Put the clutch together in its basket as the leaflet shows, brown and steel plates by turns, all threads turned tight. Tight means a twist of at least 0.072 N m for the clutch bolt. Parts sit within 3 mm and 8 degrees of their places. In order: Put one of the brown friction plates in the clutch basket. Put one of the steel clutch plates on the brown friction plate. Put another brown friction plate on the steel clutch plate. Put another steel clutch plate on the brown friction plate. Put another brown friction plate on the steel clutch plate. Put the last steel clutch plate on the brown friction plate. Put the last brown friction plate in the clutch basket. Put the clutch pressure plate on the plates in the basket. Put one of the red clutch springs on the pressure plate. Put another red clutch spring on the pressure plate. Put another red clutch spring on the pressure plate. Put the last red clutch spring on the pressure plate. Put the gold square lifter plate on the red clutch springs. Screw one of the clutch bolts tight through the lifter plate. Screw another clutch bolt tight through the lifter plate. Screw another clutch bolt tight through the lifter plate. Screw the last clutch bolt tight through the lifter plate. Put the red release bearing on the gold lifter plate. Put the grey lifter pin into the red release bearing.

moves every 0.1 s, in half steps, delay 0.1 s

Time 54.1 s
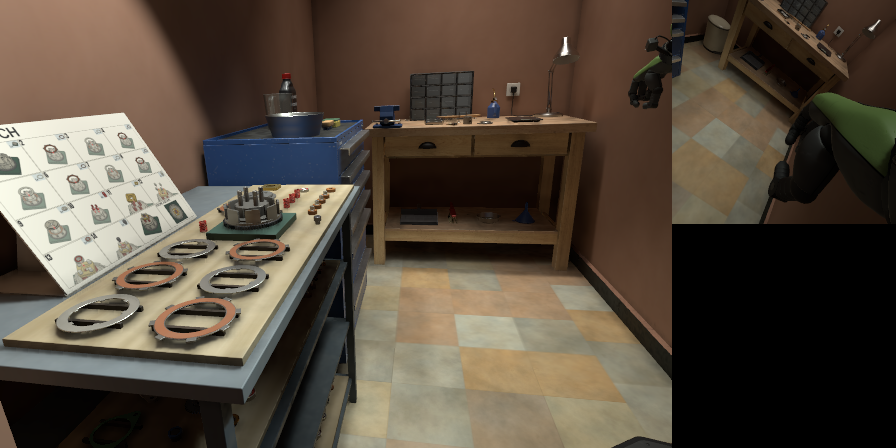C518 R697529534501600507509493599014t517526606i517567608m506544574r490540567e725535465

hold
B501500500
B506500500
B514500500
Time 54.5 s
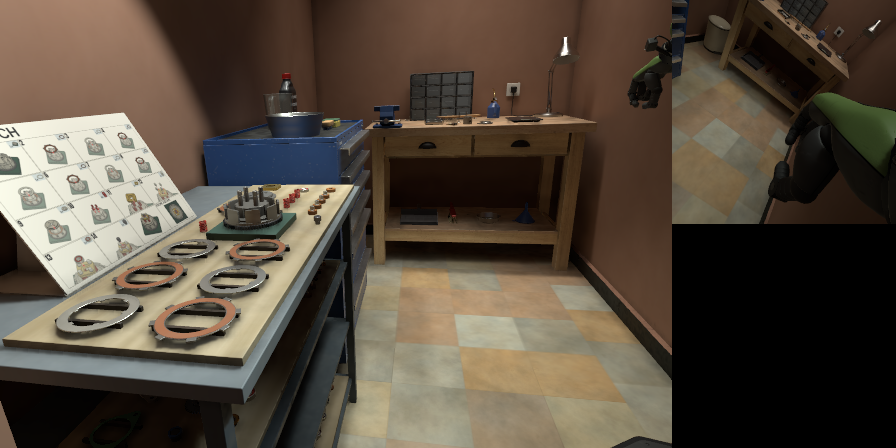C518 R696529534501600507509493599014t517526606i517567608m506544574r490540567e725535465

B524500501
B533500501
B541500501
B548500501
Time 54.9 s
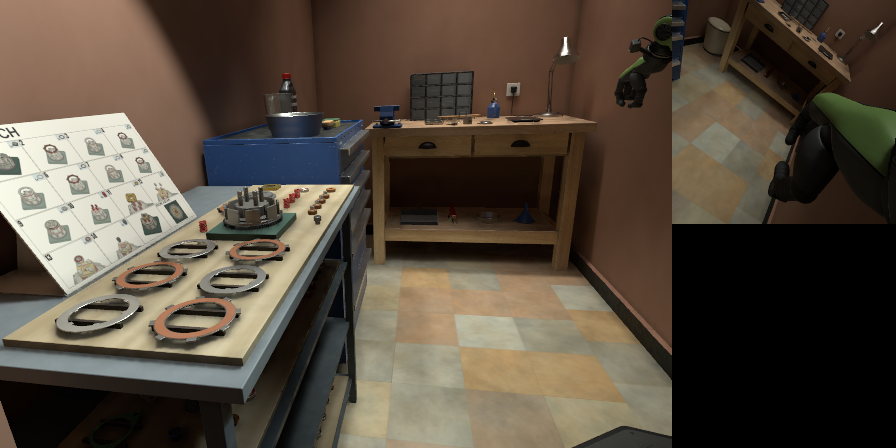C518 R692529545501600508509492599014t517526606i517567608m506544574r490540567e722535474

B554500502
B560500502
B564500503
B567500503
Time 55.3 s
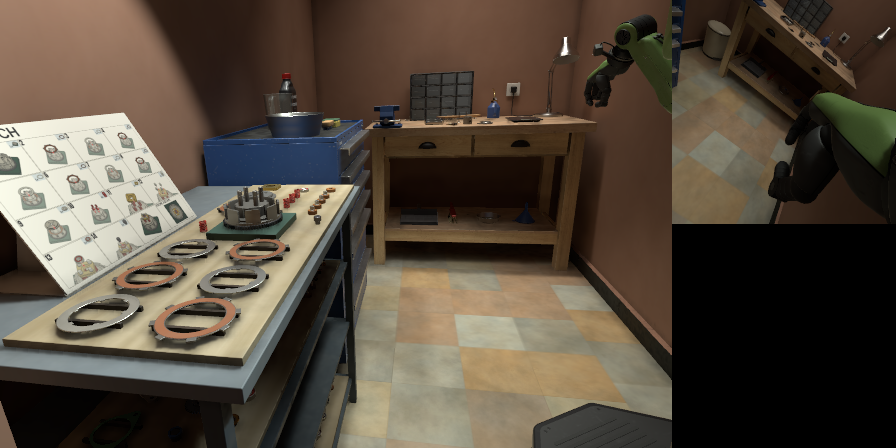C518 R682529568501600507508493599014t517526606i517567608m506544574r490540567e713535496

B569500503
B570500502
B569500502
B567500503
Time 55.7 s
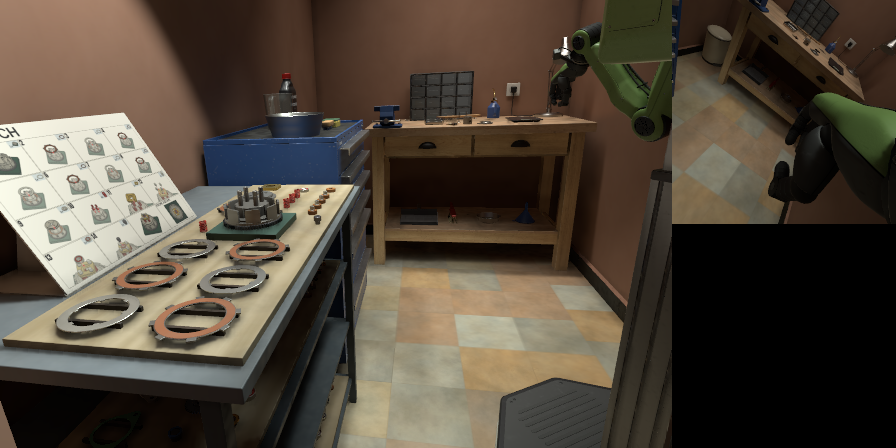C518 R670529596501600507508493599014t517526606i517567608m506544574r490540567e701535524

B564500503
B560500502
B555500502
B548500502
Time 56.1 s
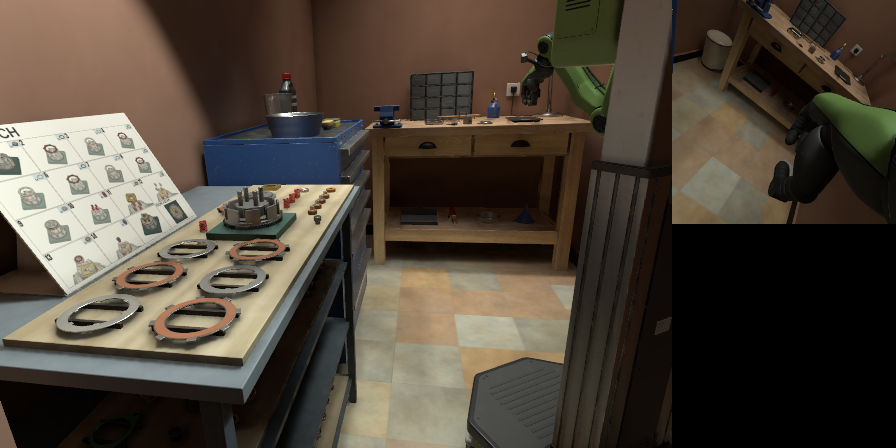C518 R659529622501600507507493599014t517526606i517567608m506544574r490540567e690535550

B541500502
B533500501
B525500501
B516500500
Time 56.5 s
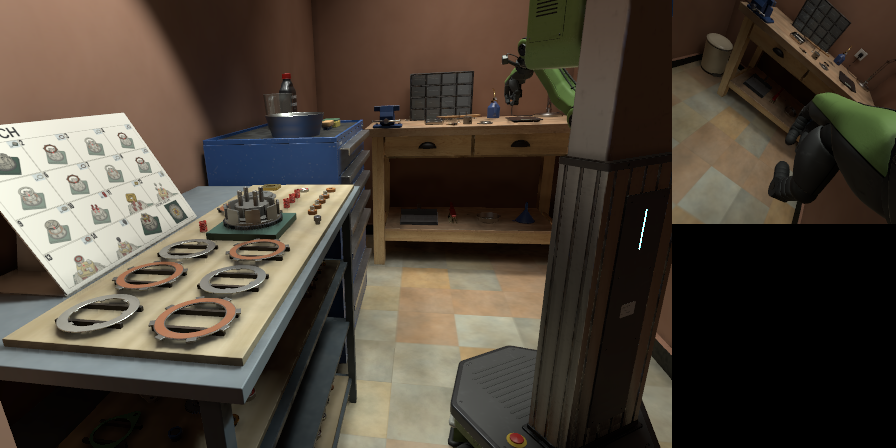C518 R651529638501600507507493600014t517526606i517567608m506544574r490540567e682535570

hold
B501500502
B500500506
B502500511
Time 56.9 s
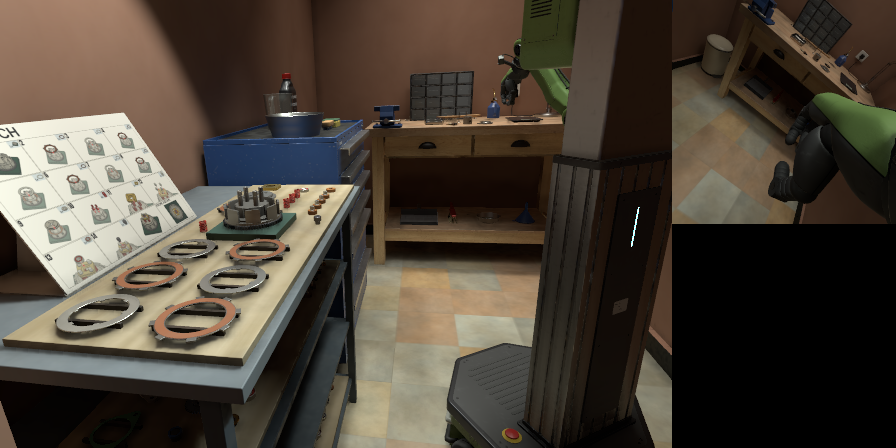C518 R650529639500600507506493600014t517526606i517567608m506544574r490540567e681535571

B502500516
B503500521
B503500526
R499498498 B504500530
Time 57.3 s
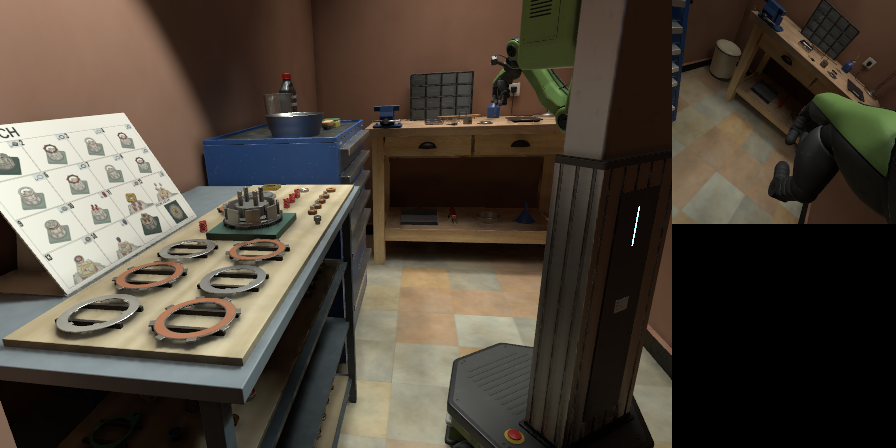C518 R642529641500600507501493600014t517526606i517567608m506544574r490540567e678535574

B505500535
B505500540
B505500544
R499500498 B506500548
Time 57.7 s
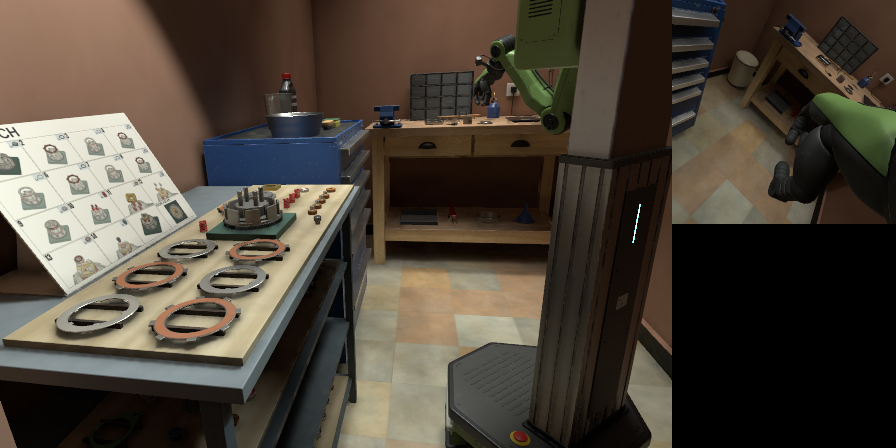C518 R626529643499600507490493599014t517526606i517567608m506544574r490540567e669535580

B507501552
B507501556
B508501559
B508501562
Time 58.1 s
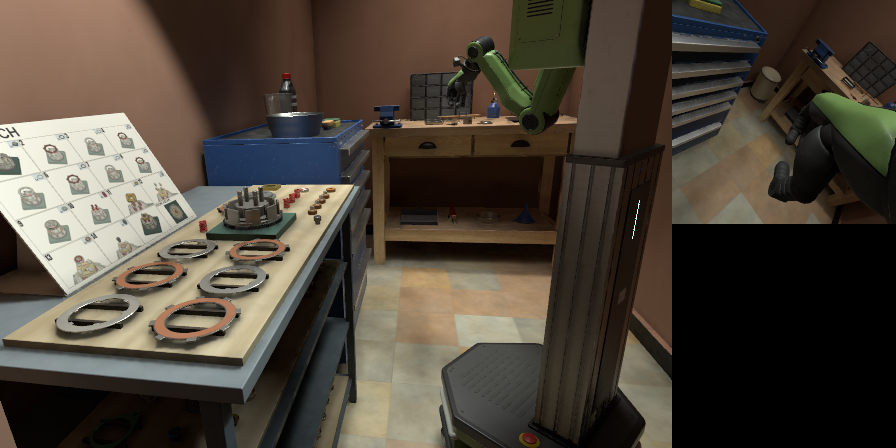C518 R601529642498600507474493596014t517526606i517567608m506544574r490540567e655535586

B509501565
B509501568
R497500500500500500500 B509501572
B509501575
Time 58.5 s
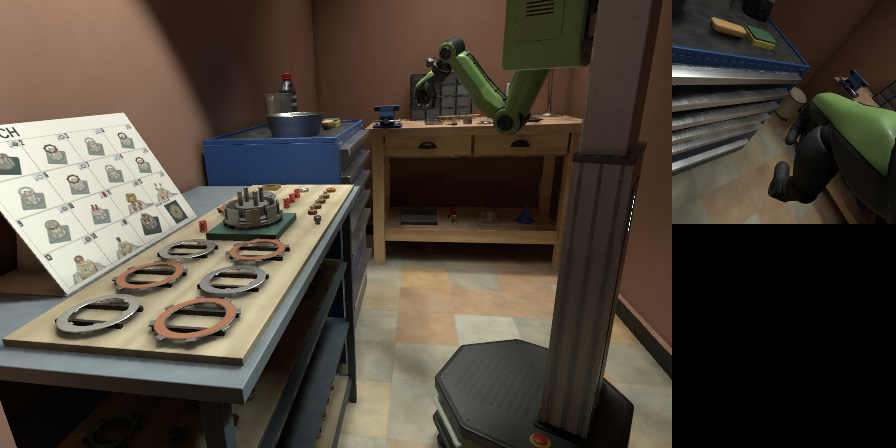C518 R572529635497600506455493589014t517526606i517567608m506544574r490540567e636535591

B510501577
B510501578
B510501580
B511501582
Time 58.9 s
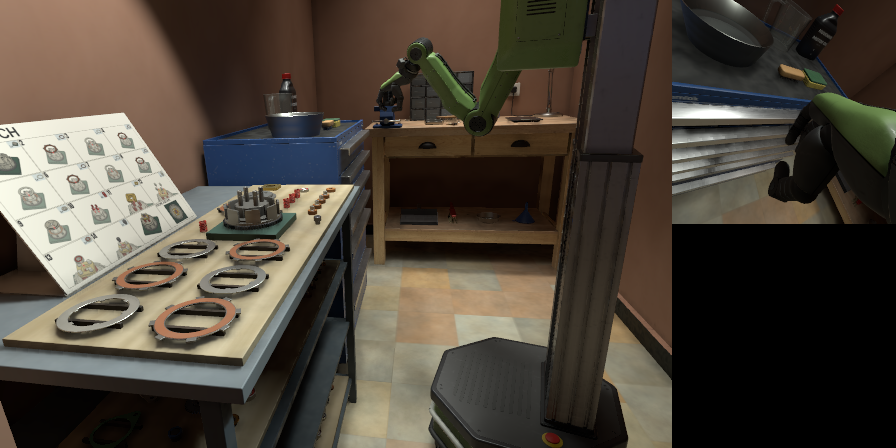C518 R540529620495600505435493576014t517526606i517567608m506544574r490540567e612535592

B511501584
B511501585
B511501586
B511501587
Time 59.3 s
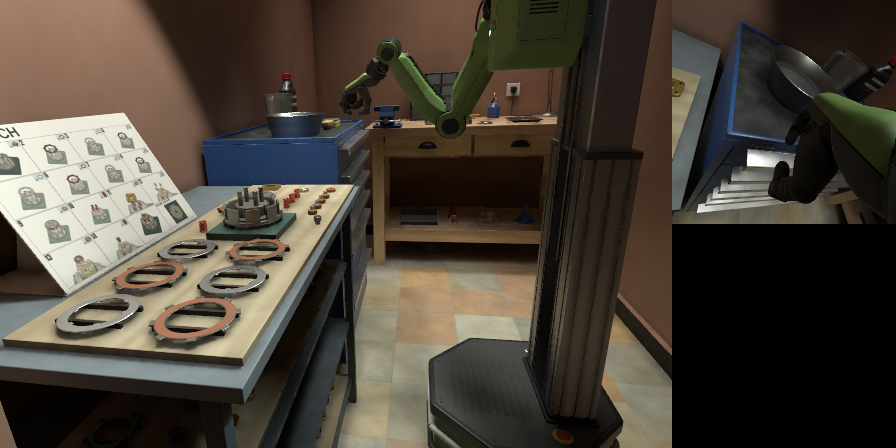C518 R510529596494600504418493557014t517526606i517567608m506544574r490540567e587535587

B511501587
B511501587
B511501586
B510501585
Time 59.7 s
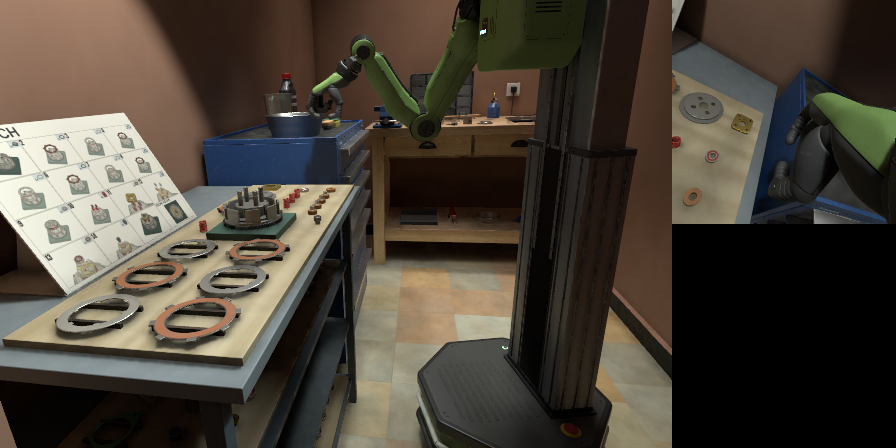C518 R487529563493600502406493534014t517526606i517567608m506544574r490540567e564535576

B510501585
B511502585
B511502583
B510501580
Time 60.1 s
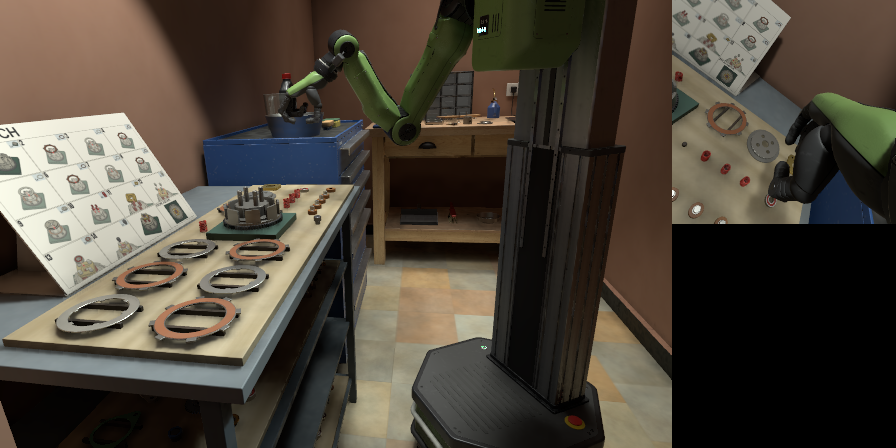C518 R473529527493600500401493508014t517526606i517567608m506544574r490540567e544535558

B510501578
B510501577
B509501575
B509501572
